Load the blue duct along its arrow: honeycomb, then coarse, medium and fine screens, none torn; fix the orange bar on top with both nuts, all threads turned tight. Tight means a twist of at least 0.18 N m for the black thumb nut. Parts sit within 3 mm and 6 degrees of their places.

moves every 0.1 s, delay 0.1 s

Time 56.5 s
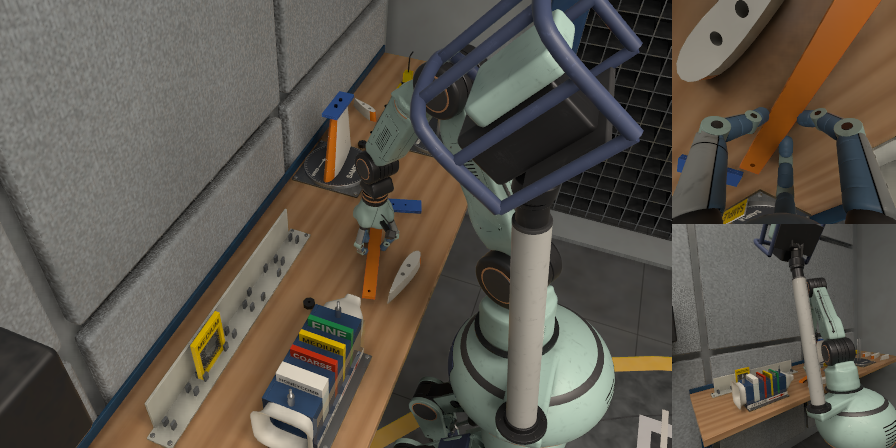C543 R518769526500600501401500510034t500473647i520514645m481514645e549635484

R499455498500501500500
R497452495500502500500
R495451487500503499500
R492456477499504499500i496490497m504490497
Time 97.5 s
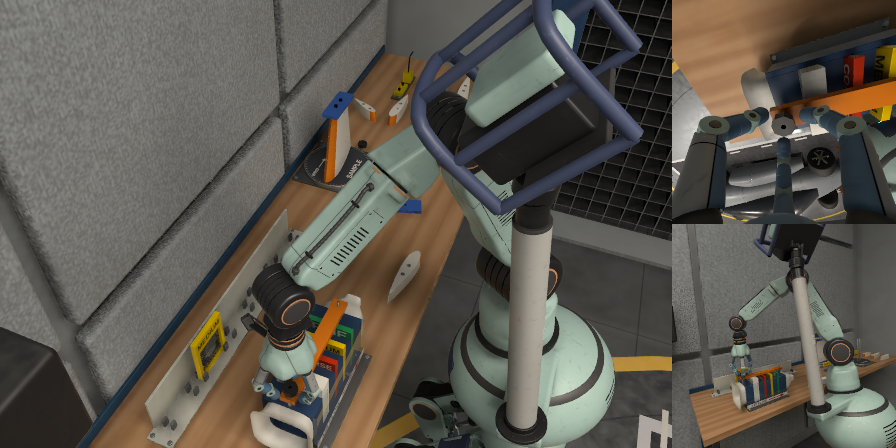C543 R479742406499600501592500539040t500472646i525514647m476514647e541635446

hold
Rt500506500i495497500m505497500
Rt500504499i496498499m504498499
R500500500500501500500t500514495i483490492m518490492
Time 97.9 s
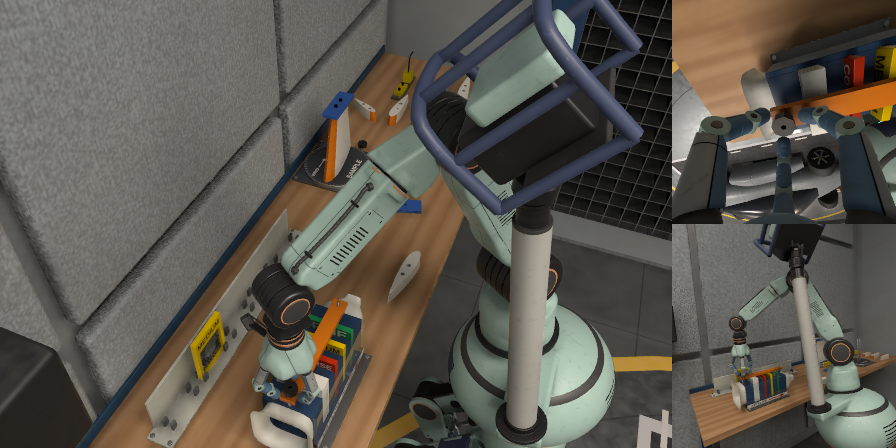C543 R479742406499600501592500539035t500475646i522513647m478512647e541635446

R500500500500503500500t500504500i496497500m504498500
R500500500500509500500t500499502i502501502m497502502
R500499500500517500500t500509497i489493495m513493494
R500500501500532500500t500522487i473484481m528484480
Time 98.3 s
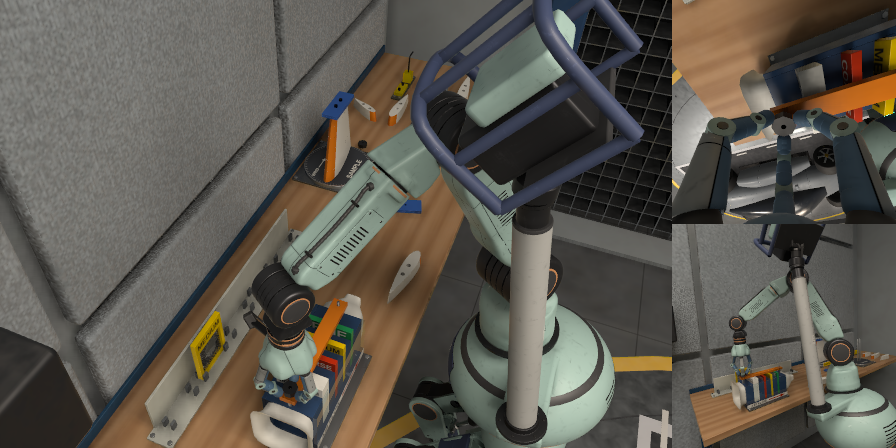C543 R479742406499600501595500530026t500479646i518510646m482511646e541635446

R499500501500546500500t500530480i465480470m536479469
R499500501500553500500t500528481i466481471m534480470
R500499501500555500500t500527483i467480472m534481472
R500499501500555500500t500526483m534482472
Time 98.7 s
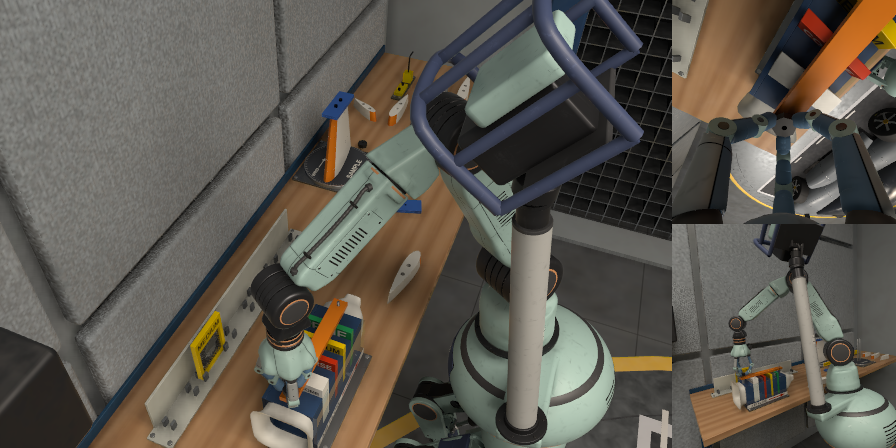C543 R478742406500600501589501454020t500482644i515510644m484508644e540635446

R500499501500555500500
R500499501500554500500
R501499501500554500500
R501499501500554500500
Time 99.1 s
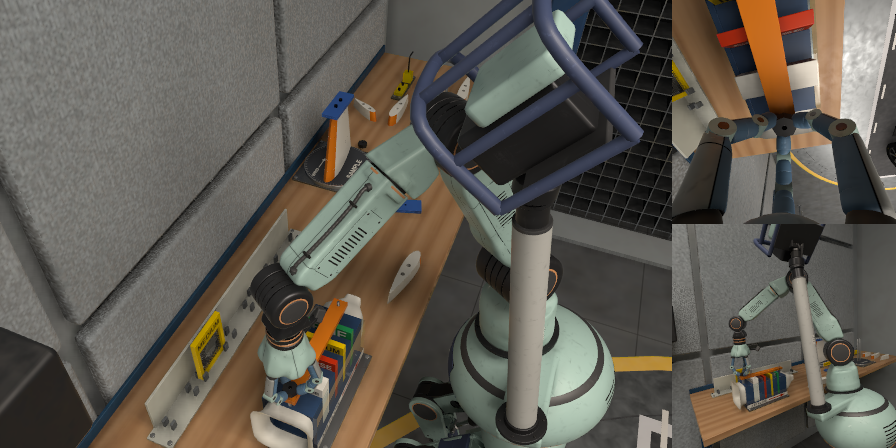C543 R478742406500600500526500403020t500482644i515510644m484508644e540635446

R501499501500554500500
R501499501500555500500
R501499501500554500500
R501499501500554500500
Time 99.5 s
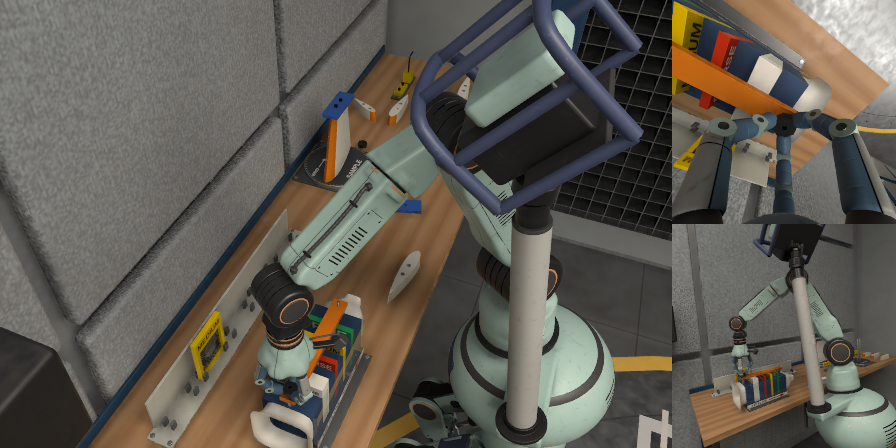C543 R478742406499600500447500415020t500482644i516510644m484509644e541635446

R501499501500554500500
R501499501500554500500
R501499501500554500500i467479472m534482472
R501499500500554500500
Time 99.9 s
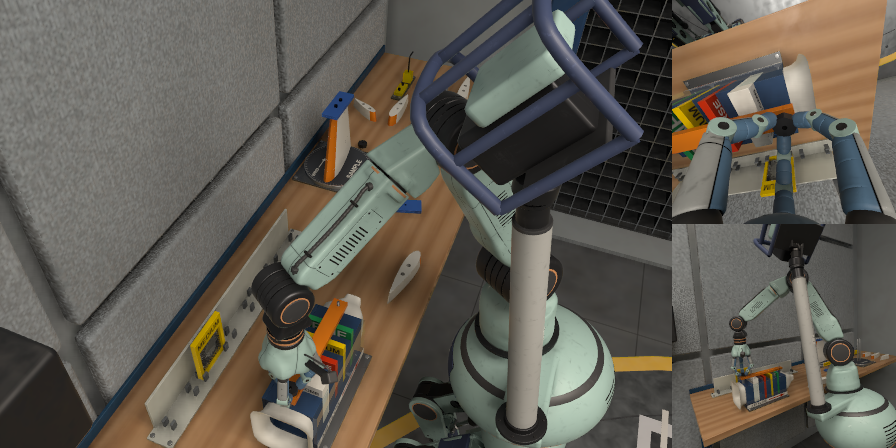C543 R478742407499600500402499480020t500482644i516510644m485509644e541635446

R501499500500555500500
R501499500500554500500
R501499500500553500500
R501499500500554500500
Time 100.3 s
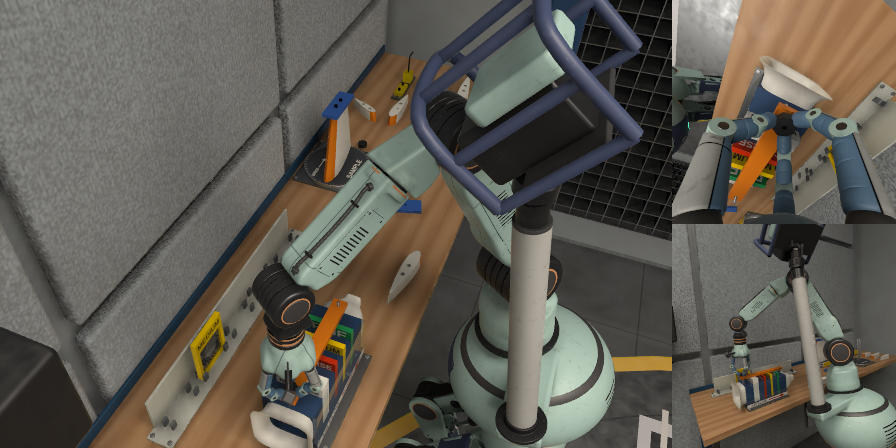C543 R479742407499600501418499558020t500482644i516509644m485509644e541635446

R501499500500555500500
R500499500500554500500
R500499500500555500500
R500499500499554500500
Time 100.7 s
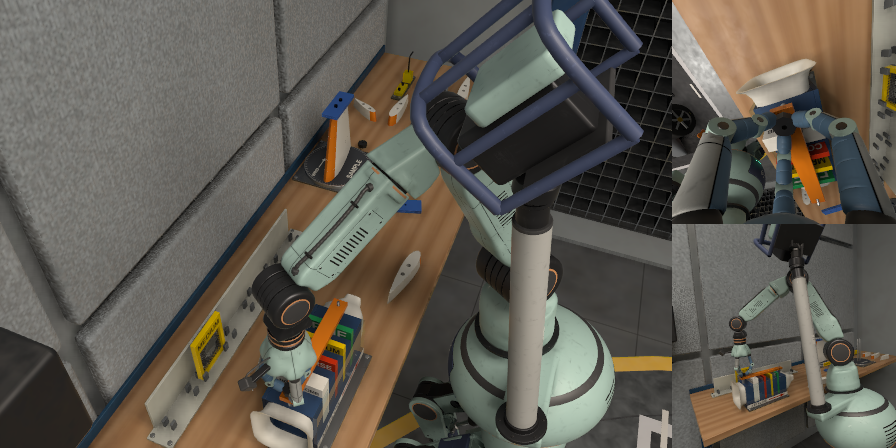C543 R479742406500600501477499597020t500482644i516509644m485509644e541635446

R500499500499553500500
R500499500500554500500
R500499500500551500500
R500499500500531500500
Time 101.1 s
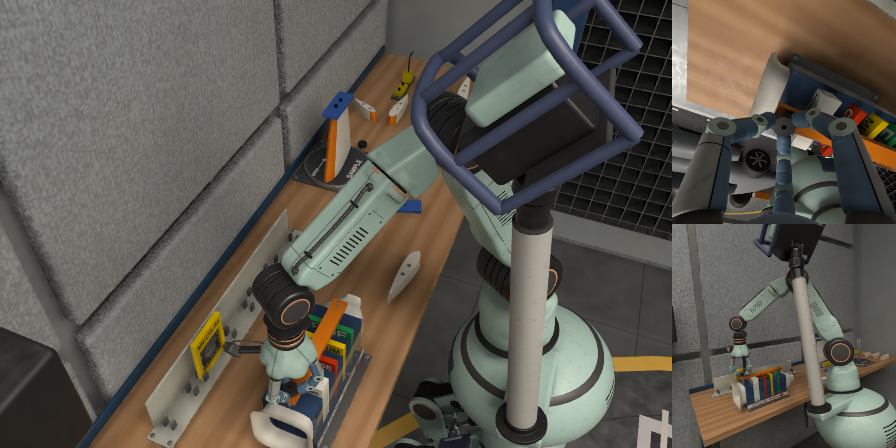C543 R479742406499600500562500579020t500482644i516509644m485508644e541635446

R500499501500512500500
hold
hold
R500499501500498500500t500520489i473484480m527487481
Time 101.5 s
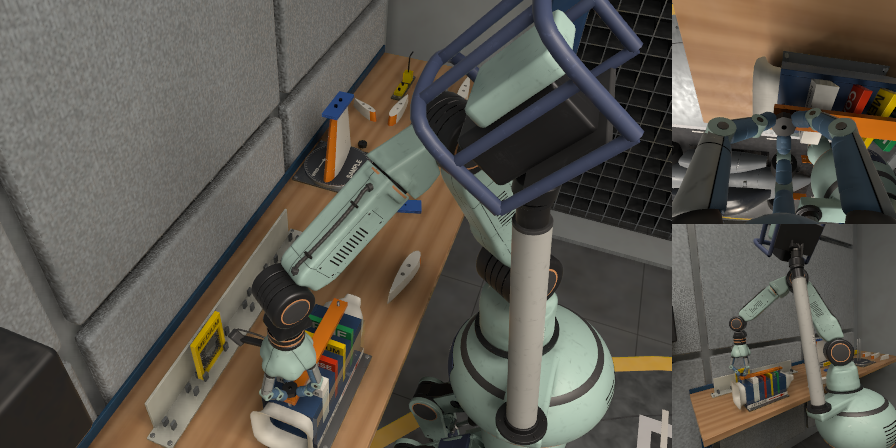C543 R479742406499600500570500572020t500482644i516509644m485508644e541635446

R500499501500496500500t500507497i490494495m510495495
R500499501500495500500t500499500i501500500m499500500
R500499500500491500500t500497500i502501500m498502500
R500499500500475500500t500497500i504502500m497502500
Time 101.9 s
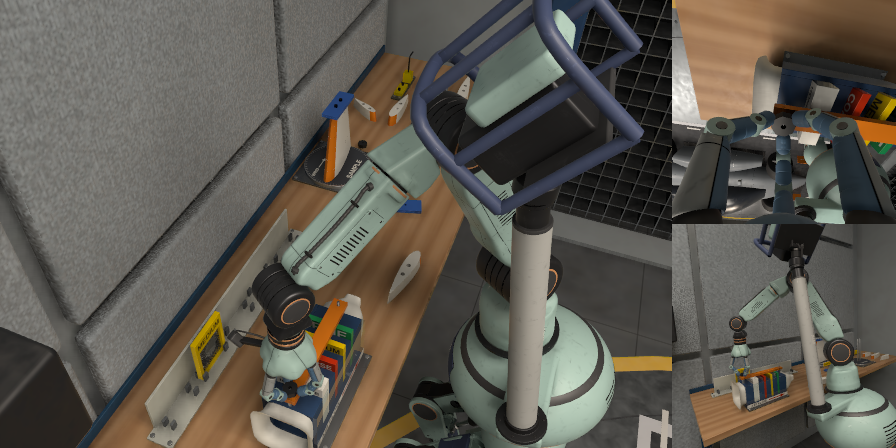C543 R479742406500600500564500577025t500479645i518510645m482509645e541635446

R500500500500458500500
R500500500500450500500t500499500
R500500500500449500500t500498501i502502501m497502501
R500500501500449500500t500497501i503502501m496503501
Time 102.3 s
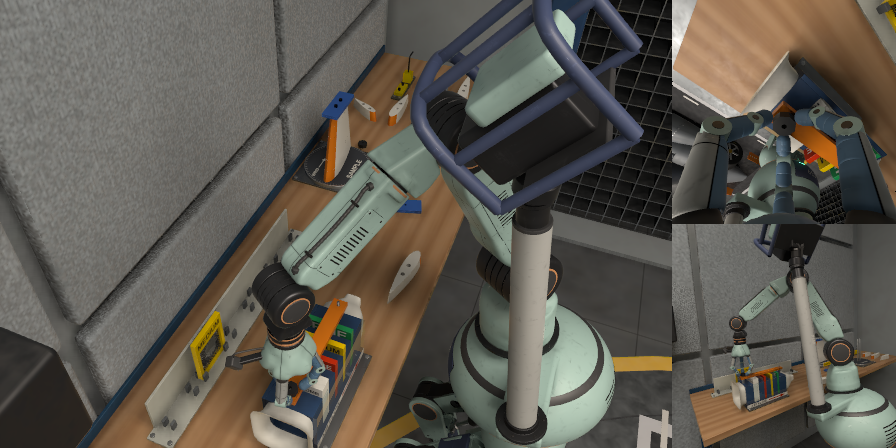C543 R479742406499600501499499600030t500477645i521511645m480511645e541635446

R500500501500449500500t500496501i503502501m496503501
R500500500500448500500m497502501
R500500500499449500500t500498501i502501501
R500500501499449500500i501501501
